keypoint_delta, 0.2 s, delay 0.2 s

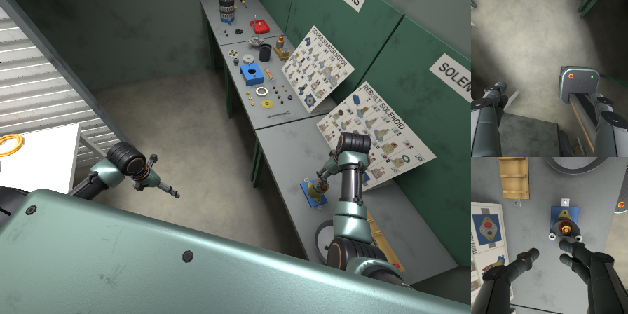R 375 708 329, 13 99 5, -92 13 -36, 31, tips 0 -25 146, 12 23 146, -12 23 147. L -288 681 254, 0 100 0, 97 0 -25, 126, tips 0 75 145, 12 -74 147, -12 -74 147. Base. Camera 1660, 0 86 50, 100 0 0

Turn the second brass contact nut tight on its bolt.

R500503500496500499504499502t500500500i500500500m500500500 L500500500 B500500500
